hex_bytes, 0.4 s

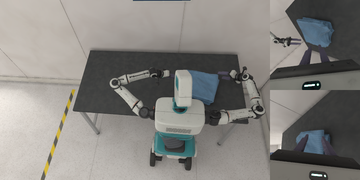R 630 1594 1058, -48 66 58, 64 72 -28, 60. L 199 1479 990, 71 66 24, -70 65 31, 32. Base. Camera 2553, -8 86 51, 100 9 0

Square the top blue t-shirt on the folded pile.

7F28DB87A8847FC837876800800800800800800C09800800800
